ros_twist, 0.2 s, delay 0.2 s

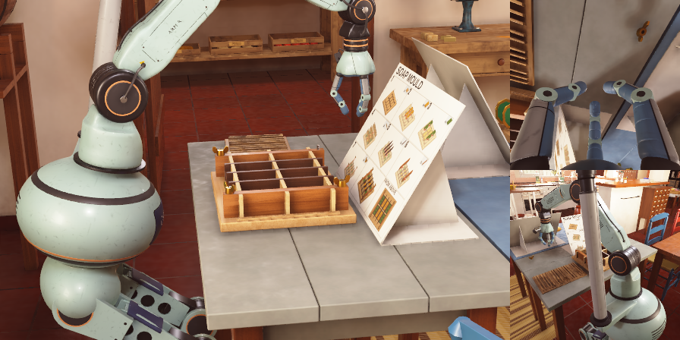R 537 128 123, 0 0 -100, 97 -23 0, 31, tips 0 -23 147, 20 12 146, -20 12 146. Base. Camera 97 -1826 622, 9 95 -31, 99 -10 -3

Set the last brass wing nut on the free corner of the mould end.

twist: {linear: {x: 0.096, y: 0.147, z: -0.038}, angular: {x: 0.00, y: -0.01, z: 1.77}}
gripper: {position: 0.031}
thumb: {thumb_x: 0.000, thumb_y: 0.000, thumb_z: 0.000}
index: {index_x: 0.000, index_y: 0.000, index_z: 0.000}
middle: {middle_x: 0.000, middle_y: 0.000, middle_z: 0.000}
cmd_vel: {linear: {x: 0.000, y: 0.000}, angular: {z: 0.00}}
